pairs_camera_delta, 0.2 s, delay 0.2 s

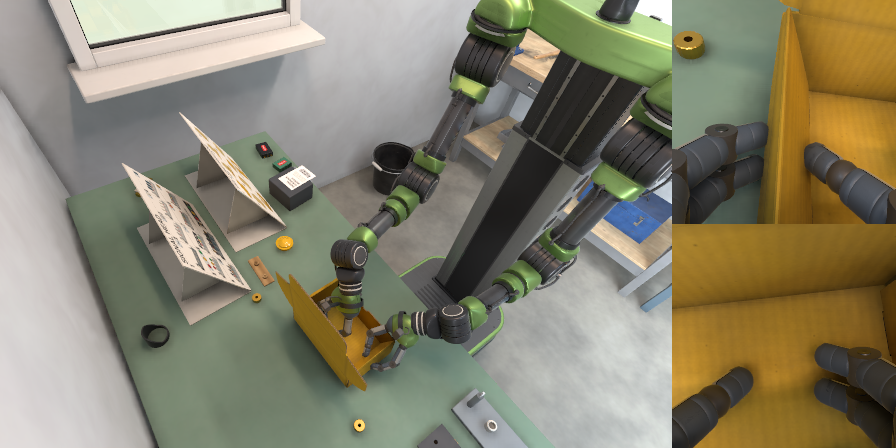R -21 287 1076, -43 72 54, -58 -68 44, 37, tips 0 -28 145, 12 27 146, -12 26 145. L 95 354 1005, -69 70 15, -60 -68 41, 20, tips 0 20 144, 12 -17 145, -12 -18 145. Base. Camera 1829, 8 -64 -76

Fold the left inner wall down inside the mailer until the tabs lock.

R: position x=+4 y=+4 z=+11 rotation rx=-0.5 ry=+0.3 rz=-0.3 grip=+4 thumb thumb_x=+0 thumb_y=-2 thumb_z=+0 index index_x=+0 index_y=+1 index_z=+0 middle middle_x=+0 middle_y=+4 middle_z=+2 | L: position x=+1 y=-4 z=-1 rotation rx=-2.7 ry=+2.4 rz=-2.3 grip=-16 thumb thumb_x=+0 thumb_y=-12 thumb_z=-4 index index_x=+0 index_y=+9 index_z=-3 middle middle_x=+0 middle_y=+11 middle_z=-3 | base forward=+0 left=+0 turn_left=+0.0
